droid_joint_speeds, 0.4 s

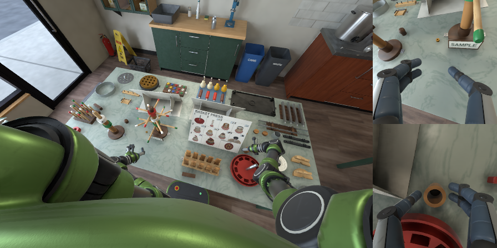R joints 34 23 42 35 -90 28, 515 -406 37, 25 6 -97, 26 -97 0, 53, tips 0 -35 145, 12 35 146, -12 35 146. L joints 70 -20 99 45 -95 -2, 326 427 131, 71 23 -66, 7 -96 -26, 52, tips 0 35 145, 12 -34 147, -12 -34 146. Torso joints 840. Base. Camera 99 12 1009, 49 10 -86, 20 -98 0

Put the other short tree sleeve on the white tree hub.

[0.00, 0.00, 0.00, 0.00, 0.00, 0.00, 0.64, 0.000, 0.014, 0.001, 0.000, -0.014, 0.000, 0.000, -0.014, 0.000, 0.00, 0.00, 0.00, 0.00, 0.00, 0.00, 0.59, 0.000, 0.000, 0.000, 0.000, 0.000, 0.000, 0.000, 0.000, 0.000, 0.000, 0.000, 0.000, 0.000]
